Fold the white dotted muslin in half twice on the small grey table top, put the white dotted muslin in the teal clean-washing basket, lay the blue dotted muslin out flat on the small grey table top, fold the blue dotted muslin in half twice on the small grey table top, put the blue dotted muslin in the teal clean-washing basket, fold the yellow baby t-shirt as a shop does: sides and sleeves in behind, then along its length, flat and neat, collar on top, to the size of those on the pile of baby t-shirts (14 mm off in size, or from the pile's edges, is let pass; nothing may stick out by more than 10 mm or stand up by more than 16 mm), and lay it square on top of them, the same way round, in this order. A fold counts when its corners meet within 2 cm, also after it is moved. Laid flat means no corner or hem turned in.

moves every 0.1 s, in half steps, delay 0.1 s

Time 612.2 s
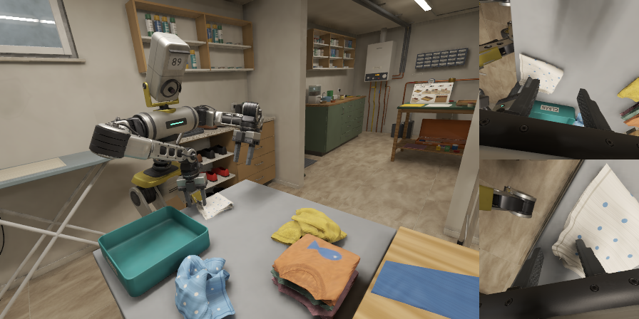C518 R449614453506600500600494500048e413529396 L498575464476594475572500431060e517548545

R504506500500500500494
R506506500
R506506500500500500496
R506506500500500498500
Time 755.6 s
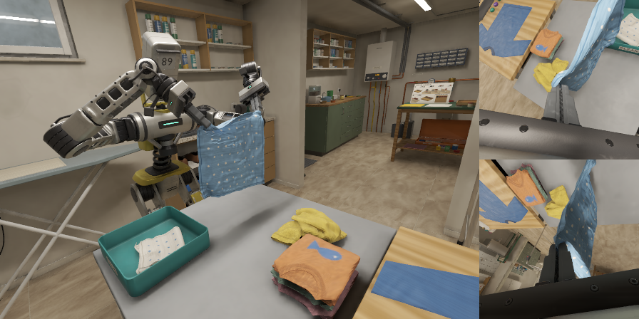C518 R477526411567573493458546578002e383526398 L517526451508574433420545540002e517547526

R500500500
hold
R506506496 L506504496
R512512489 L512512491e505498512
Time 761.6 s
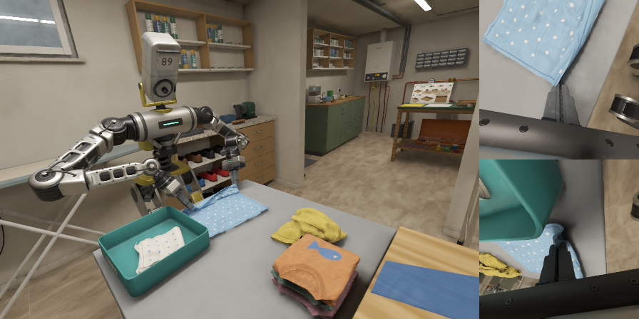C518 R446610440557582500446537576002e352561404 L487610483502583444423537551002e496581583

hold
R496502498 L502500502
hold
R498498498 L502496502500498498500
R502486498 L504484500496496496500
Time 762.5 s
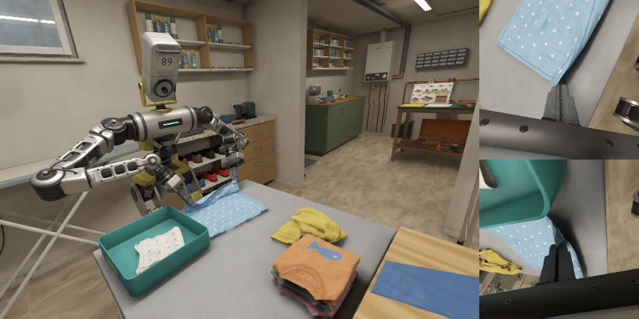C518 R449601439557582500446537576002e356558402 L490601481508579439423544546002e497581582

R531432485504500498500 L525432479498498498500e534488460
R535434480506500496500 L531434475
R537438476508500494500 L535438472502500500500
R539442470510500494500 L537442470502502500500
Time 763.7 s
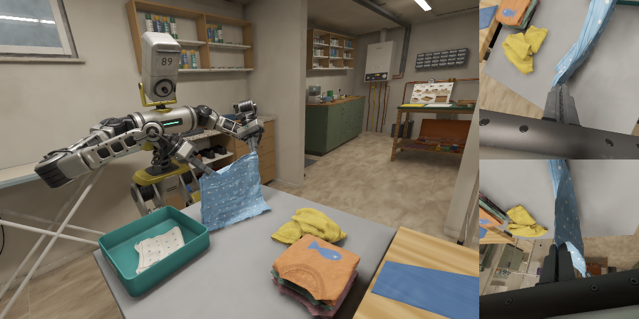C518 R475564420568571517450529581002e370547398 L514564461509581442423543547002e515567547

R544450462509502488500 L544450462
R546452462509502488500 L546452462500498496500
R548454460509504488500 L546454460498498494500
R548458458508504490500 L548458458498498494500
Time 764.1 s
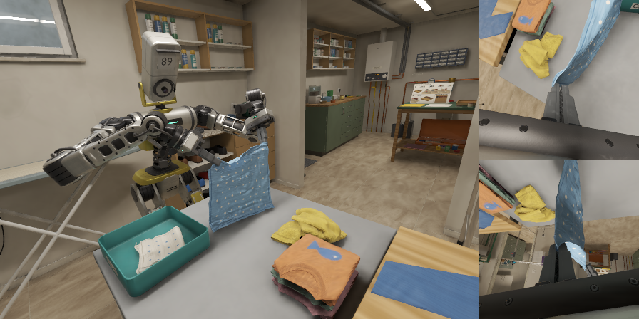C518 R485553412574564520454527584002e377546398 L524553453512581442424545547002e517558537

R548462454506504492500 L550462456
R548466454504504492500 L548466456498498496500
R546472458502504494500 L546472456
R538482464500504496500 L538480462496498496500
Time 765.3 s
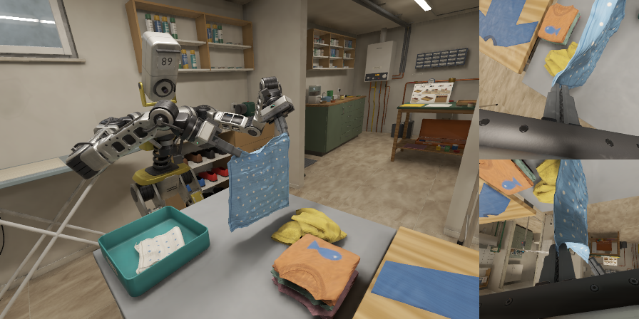C518 R499545398580558519459528587002e390543400 L538545439516579440425549545002e516548525

hold
hold
hold
hold
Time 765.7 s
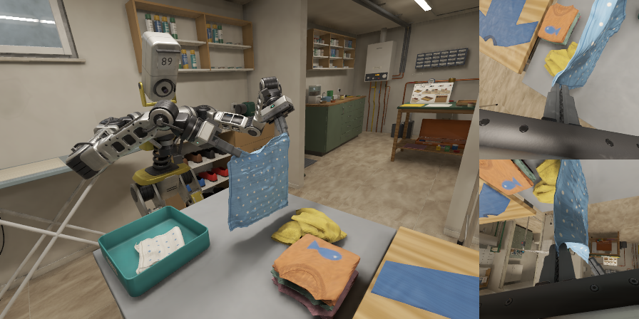C518 R499545398579558519459528587002e390543400 L538545439516579440425549545002e516548525

hold
hold
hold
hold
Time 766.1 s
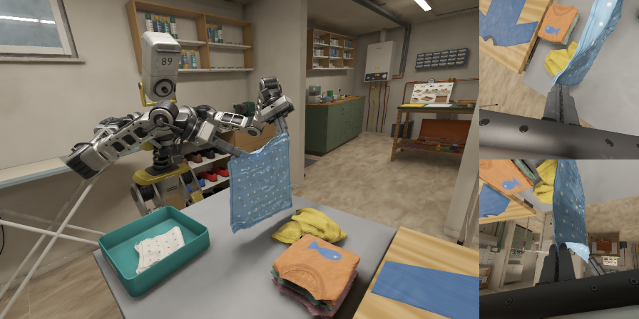C518 R499545398579558519459528587002e390543400 L538545439516579440425549545002e516548525

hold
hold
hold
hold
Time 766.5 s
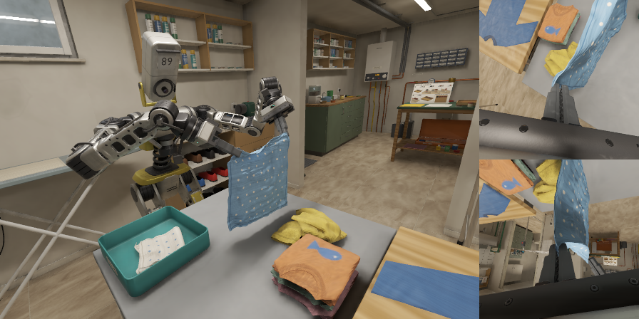C518 R499545398579558519459528587002e390543400 L538545439516579440425549545002e516548525

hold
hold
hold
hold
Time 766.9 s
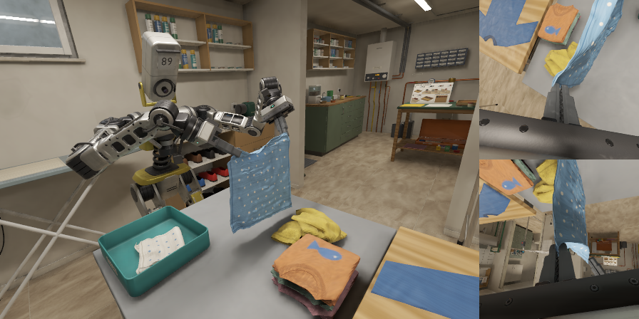C518 R499545398580558519459528587002e390543400 L538545439516579440425549545002e516548525

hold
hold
R494508504500500502500 L494508504
R488516511500498502500 L488514511498500502500
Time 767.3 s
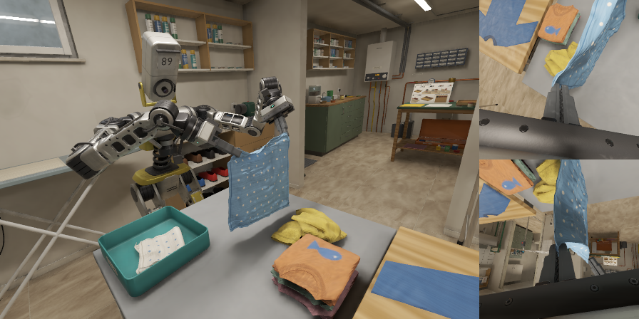C518 R498545399579558519459528587002e390543400 L538545440516579440425549545002e517549526

R483522517500496504500 L483522519
R479524521500494504500 L477526523496500502500
R475528523498492504500e474508495 L473528525496500502500e502530536
R471530525498492504500 L471528527e502526536
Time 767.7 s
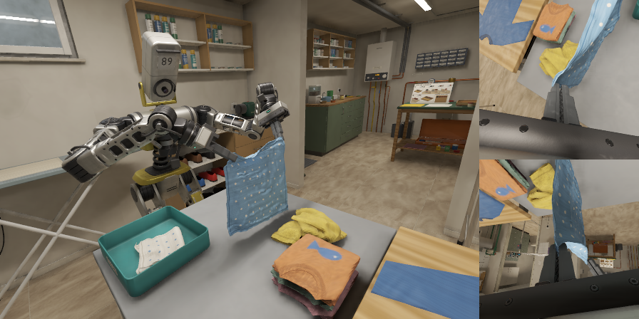C518 R494550403577560522454527585002e386545399 L533550444515577438424549543002e517555532

R469528527498492504500 L469528529500500502500
R469526529496492506500 L469526529
R471522529494490506500 L469524529
R471522529494488504500 L469522529
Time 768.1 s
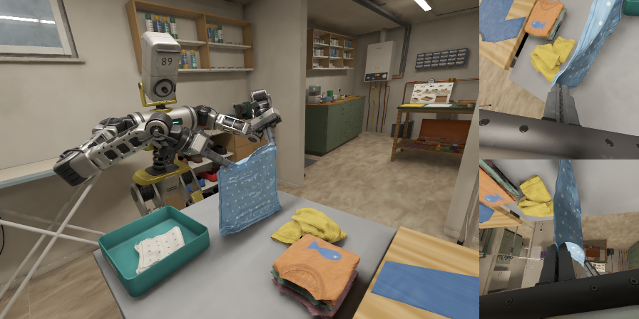C518 R487556410573564525447529580002e380547399 L526557451515577438424549543002e516561539

R469526527494488504500 L469524529
R469528527494488504500 L469528529
R471530527492486504500 L471530527
R473532527492482506500 L471532525
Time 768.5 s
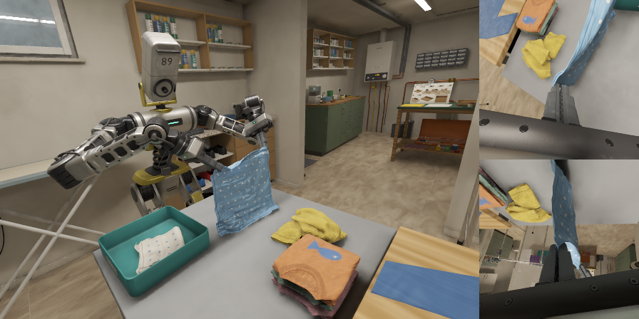C518 R481563416568567529439531573002e375549399 L519563458515577438424549543002e515566546

R473532523492482506500 L473534525502502502500
R475534523490482504500 L475534525
R475536525488480505500 L475534525
R475536523488478505500 L475536525
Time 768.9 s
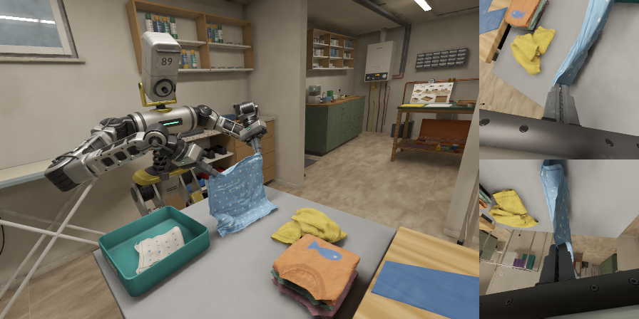C518 R476569420562572532429533562002e373551399 L514569462513578439424548544002e513570553

R475536523488478505500 L475536523502500502500
R477536521488480505500 L475536523e490510536
R477538521488478503500 L477538523
R477540521488478503500 L477540523
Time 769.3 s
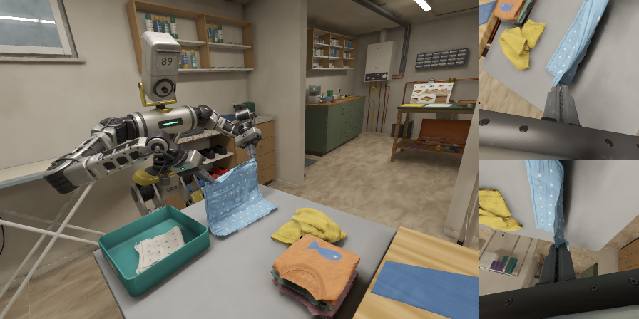C518 R471577425555576535420536547002e371553399 L509577468513579439424547545002e510573561

R477540521486478503500 L477540521
R477538519486476505500e498502500 L479538521500502502500
R477538519486476505500e498502500 L479538523
R479538519484476503500e498504500 L479540523502500502500
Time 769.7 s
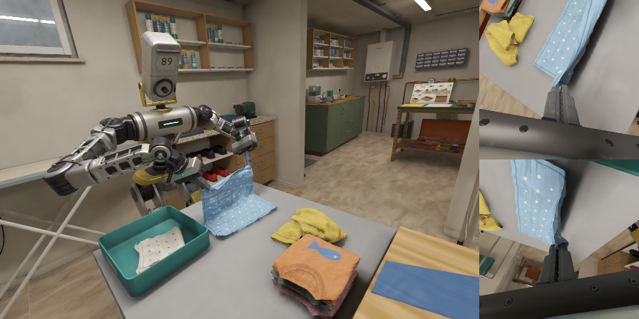C518 R466585430547581536412538529002e370554400 L504586472512579439424546545002e507576569

R479542519482474503500e500508502 L479540521
R479540517482472503500e500508502 L481540521
R479540517482472501500e502504502 L481540521502502502500
R479540517480472501500 L481540521
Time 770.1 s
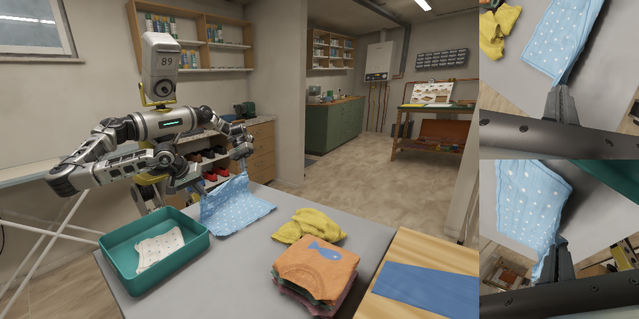C518 R462594434539586534408539506002e370556400 L500594477511579440423545546002e503578576

R481538515480472501500 L483538519502500502500
R481536517480470501500 L483536519502500502500
R483536517480472501500 L483536519502502502500
R485536515478472501500 L483536517502502502500
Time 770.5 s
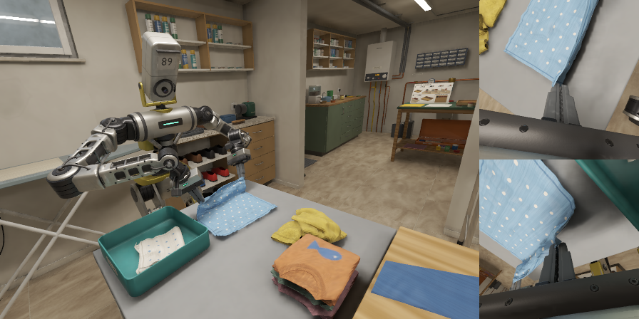C518 R458602438532591528409538481002e371557401 L496602481509580441423543547002e499578582

R485534515478474503500 L483534515
R485530513480476503500 L485532515502500502500
R488524511484482501500 L489524513
R492518506486486501500 L492518508
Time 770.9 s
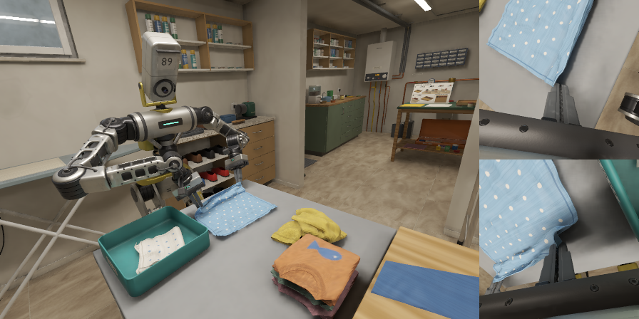C518 R455609440526594520414532460002e374559401 L493609484508581442423542548002e496579586

R496508502492492500500
R500502500
L500500500
hold
R498500502 L498502502
R487502513498500502500 L489504513502502502500
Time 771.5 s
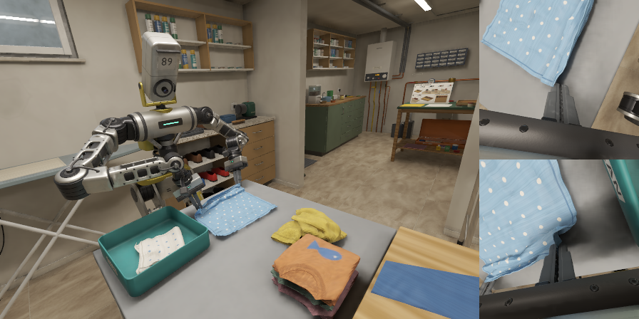C518 R454610441526595517416531456002e375559401 L492610484508581442423542548002e496579587

R475506523 L479506525504504504500e503480520
R469506529498500504500 L473508529504504506500e501478524
R471506527498500504500 L473508527504502504500e497482522
R483504517498500504500 L483506519
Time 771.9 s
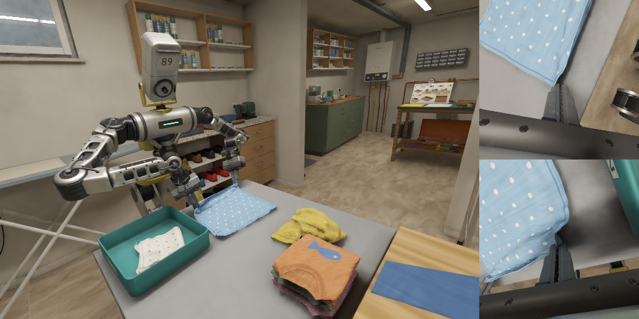C518 R449611446524596516415529456002e373560402 L488612489504583444423538551002e495575591

R492502506 L494502506502500502500
hold
hold
hold
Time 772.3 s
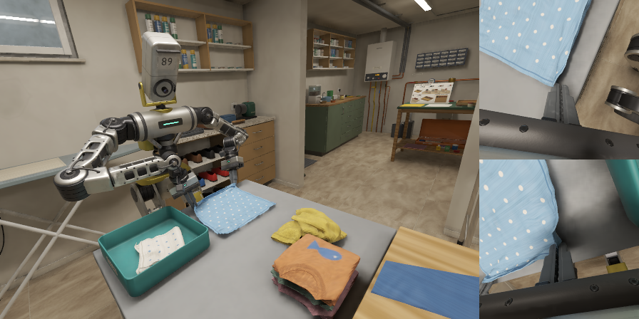C518 R448612448523596516415527456002e373560402 L486612491503584445423537551002e495575591

R498500498496502506510
R494500496491504512516
R492498496489504517500
R494498496489504517509
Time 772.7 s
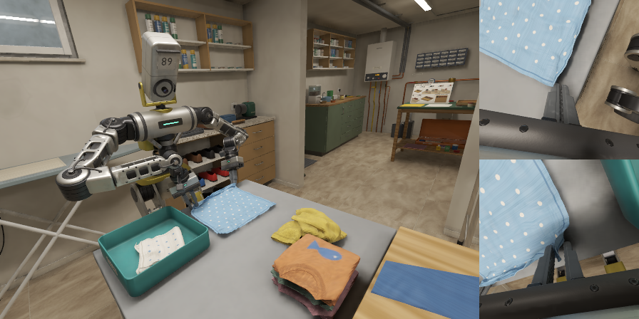C518 R447612447517598511412520456018e378560402 L486612491504584445423537551002e495575591

R494500496491504514500
R492500496491504514509
R492498496489504517500
R492500498489504517500
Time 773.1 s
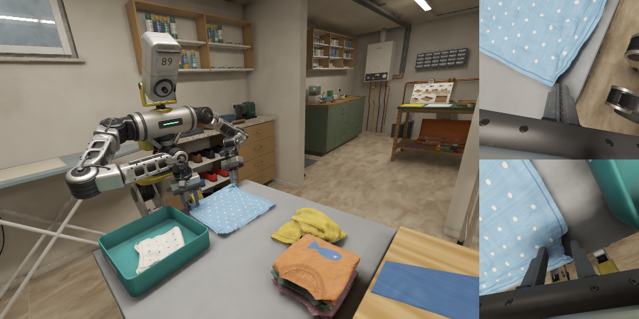C518 R445611446504600503409505458036e384559402 L486612491504584445423537551002e495575591

R498508498
R500516500
R492512498
R484504493
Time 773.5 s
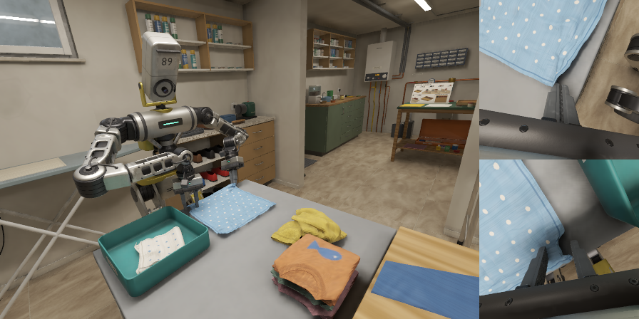C518 R444613446500600500409500459036e386559403 L486612491504584445423537551002e495575591

R480500491
R480502491
R480502491
R478500491
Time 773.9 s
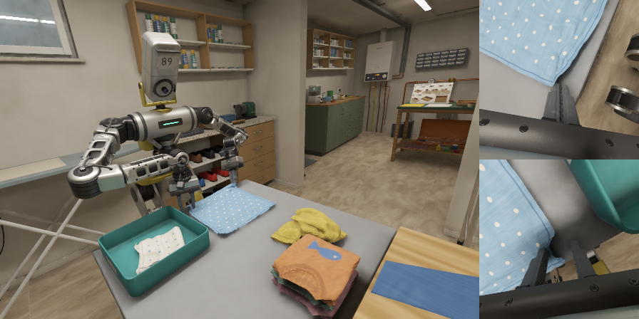C518 R440614444500600500409500459036e381559402 L486612491503584445423537551002e495574592

R477500489
R480500491
R480500491
R482496491
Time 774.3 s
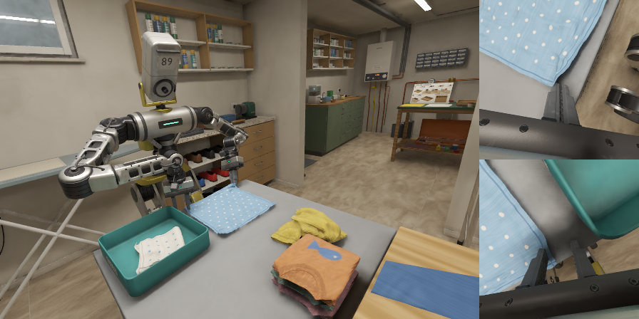C518 R436614442500600500409500459036e375558401 L486612491503584445423537551002e495574592

R486482493
R494468496500502500509
R506462498500506502500
R516462497500510502516
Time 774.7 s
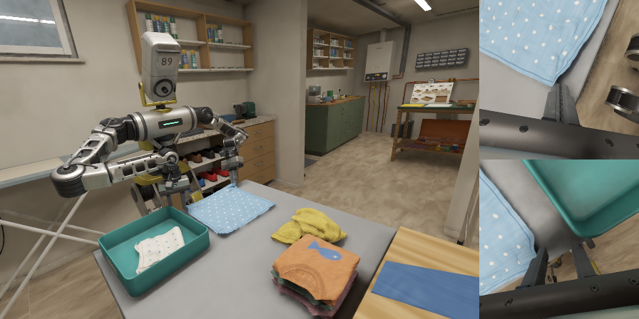C518 R433609441500600500408500460045e374555400 L486612491504584445423537551002e495574592

R520464499500514500500
R520466499500514500506
R518474499500512500500
R514482499500510500500
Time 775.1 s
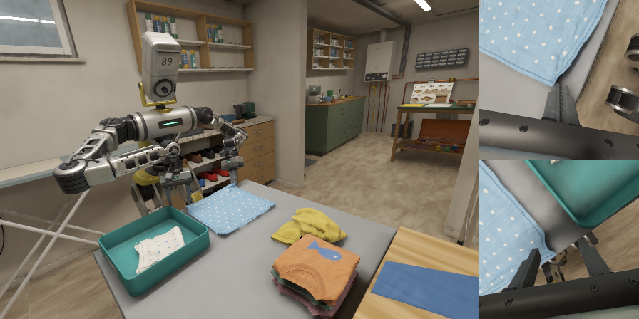C518 R437601441500600500405500469060e379553400 L486612491504584445423537551002e495575591

R506490500
hold
hold
hold
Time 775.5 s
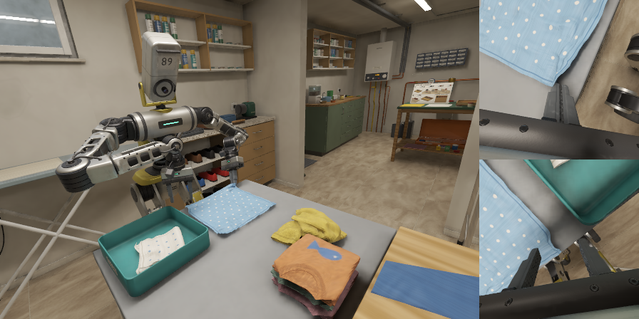C518 R439600440500600500404500472060e380552400 L486612491504584445423537551002e495575591

L496500504502502502506
L494498506506504504512
L496496506508504504500
L494498504508504504507
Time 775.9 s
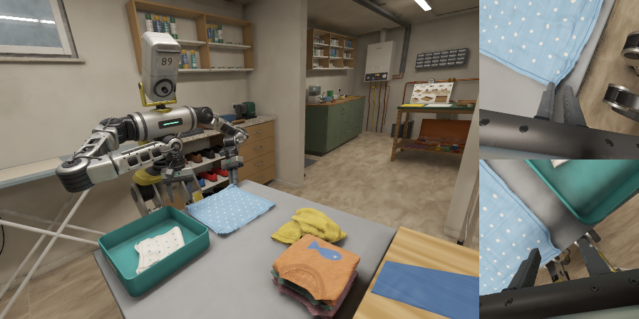C518 R439600440500600500404500472060e380552400 L485612492501586448423533554014e497574591

L494498506508504506500
L494496506506504506507
L496496506506504504500
L496496508508504504505
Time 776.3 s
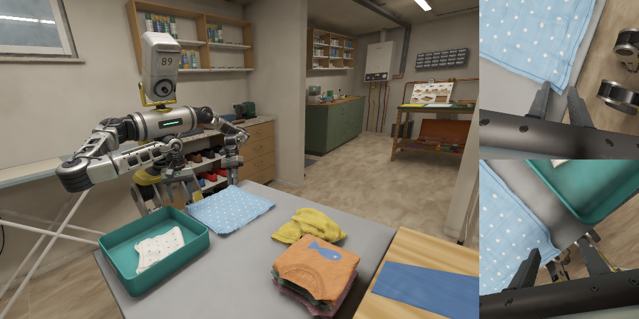C518 R438600440500600500404500472060e380552400 L484611493496588453424528558028e498574589

L501490514514506505500
L505482522520510505506
L507476516522516501500
L504474504522522499505
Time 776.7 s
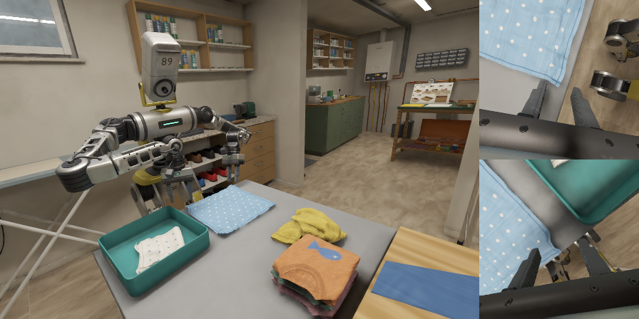C518 R438600440500600500404500472060e380552400 L485607496491593465428518567039e502573585

L504474496518526497500
L506476494514526495504
L508480494512526493500
L508482492512528493505
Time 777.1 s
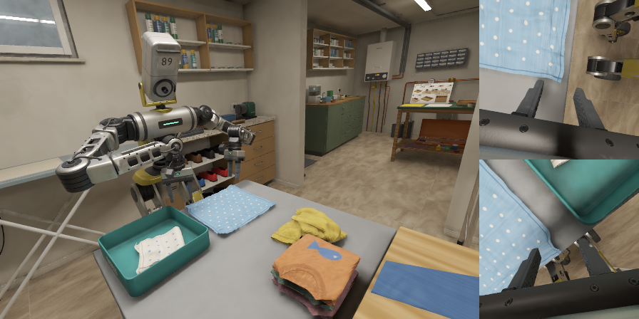C518 R438600440500600500404500472060e380552400 L486602495489597478443512581048e507574573

L508480492512528493500e524486455
L508480492512528491505e528474459
L510482494512526491500e528468463
L508484494510524494500e525470467
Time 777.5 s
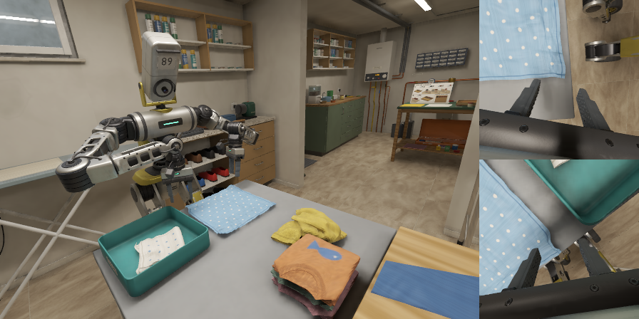C518 R438600440500600500404500472060e380552400 L488598494491599489461507592058e512569564

L506486494508520496500e519474473
L504488494506514498500e513480479
L504494498504508498500
L500498500502504500503
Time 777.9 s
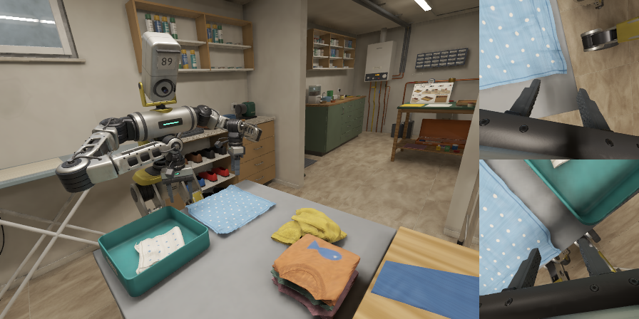C518 R438600440500600500404500472060e380552400 L489596493493600495472503596058e515565560

L500500500500500500500
hold
hold
hold
R510492490500512500500 L510494490500512498500e508486492
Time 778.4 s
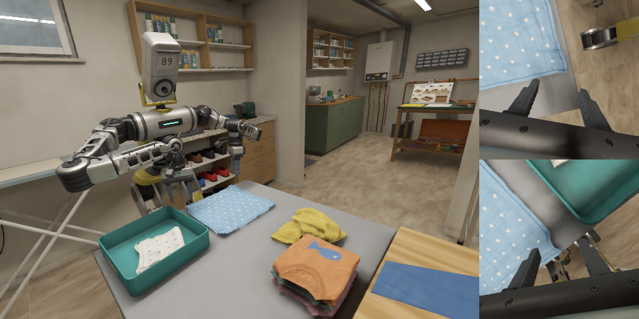C518 R438600440500600500404500472060e380552400 L489596493493600495472503596061e515565560

R519484479500526500500 L521486477502524496497e517470479
R529476469500540500500 L531482467502536494500e521458467
R536474460500550500497 L538480458502546494500e520450463
R542474456500556500500 L544482452502552494500e518446459
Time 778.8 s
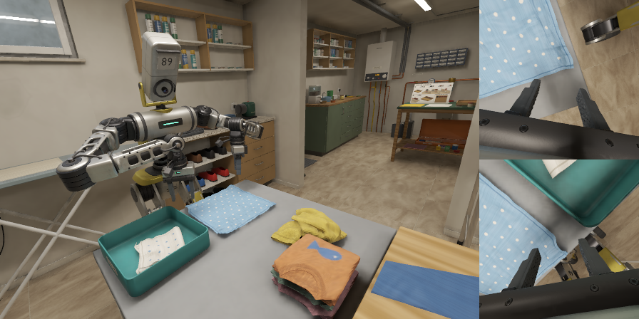C518 R443596435500600500400500494060e382550399 L494593487495600497492503600058e519557553

R544480454500558500500 L546484448504554494500e512460451
R546484454498558500500 L548490448502556494500e506474454
R546488454498558500497 L548492448500558494496e500486454
R546492454500560498500 L548496448500558496500e498490456
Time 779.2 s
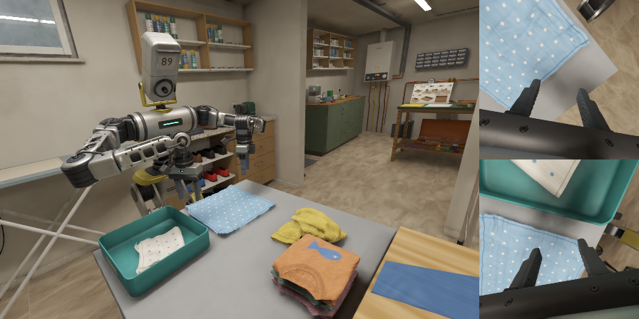C518 R453592425499600500407499537054e387549400 L504590476498600500533501595058e520550543

R546496454500560498500 L546498446500558498500e496490452
R546504456500558500500 L544506446500558498500e494492452
R546510460498558500496 L542512446500558498496e492492454
R544516460498558500500 L540518448500560500500e490494454
